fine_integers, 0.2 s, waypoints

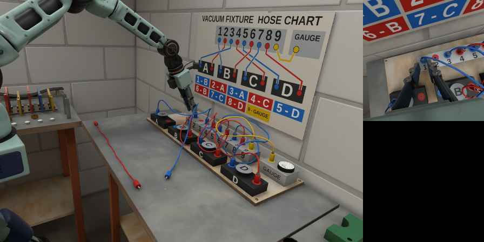R 758 4 954, 45 -9 -89, -19 -98 1, 23. Base. Camera -4 -705 1287, 66 66 -36, 72 -69 6
75790,382,95444,29903,-2871,7222,2347,0,0,0

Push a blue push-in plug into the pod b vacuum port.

73788,799,99446,30067,-2233,5972,2350,-11,3,-1
